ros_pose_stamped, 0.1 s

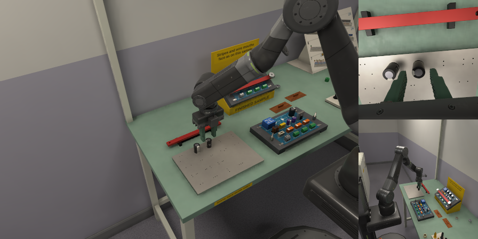R 492 291 56, 0 0 -100, -1 -100 0, 39. Base. Camera -99 684 693, 72 -33 -61, -48 -88 -8
pose: {position: {x: 0.4924, y: 0.2910, z: 0.0561}, orientation: {x: 1.000, y: -0.004, z: 0.000, w: 0.000}}
gripper: {position: 0.0394}
base: {forward: 0.0000, left: 0.0000, turn_left: 0.000}

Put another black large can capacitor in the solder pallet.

pose: {position: {x: 0.4913, y: 0.2908, z: 0.0483}, orientation: {x: 1.000, y: -0.004, z: 0.001, w: 0.000}}
base: {forward: 0.0000, left: 0.0001, turn_left: 0.000}
